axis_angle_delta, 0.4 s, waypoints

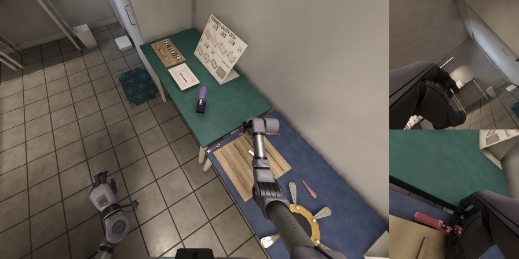R 565 -353 -5, -16 -12 -98, 95 24 -19, 9, tips 15 28 108, 22 61 110, 5 43 69, -11 41 61, -27 39 55. L 261 400 144, 63 44 -64, -53 -37 -77, 34, tips 15 -22 125, 23 -72 125, 5 -72 125, -11 -40 66, -27 -38 59. Base. Head 0 66. Camera 220 0 786, 41 0 -91, 0 -100 0

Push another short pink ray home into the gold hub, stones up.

right position: -0.1 -0.1 2.5; rotation: -0.17 0.98 0.09 0.2; gripper: 0.0; thumb: 0.2 1.2 -0.4; index: -0.1 -1.3 -0.6; middle: 0.0 0.1 -0.2; ring: 0.0 0.0 -0.2; little: 0.0 0.0 -0.1
left position: 0.0 0.0 0.0; gripper: 3.5; thumb: 0.0 0.1 0.0; index: 0.0 0.0 0.0; ring: 0.0 0.0 0.0; little: 0.0 0.0 -0.1
base: 0.0 0.0 0.0
